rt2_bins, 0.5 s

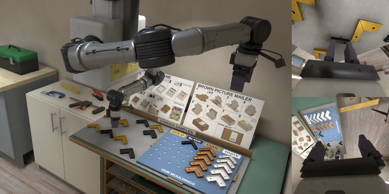R 584 -35 589, 0 0 -100, 0 -100 0, 94. L -81 149 84, 0 0 -100, 71 -71 0, 28. Base. Camera 732 -906 902, -46 78 -43, 84 53 7

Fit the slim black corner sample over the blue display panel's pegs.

0 128 128 128 128 128 128 0 92 112 110 128 128 128 178 128 128 128
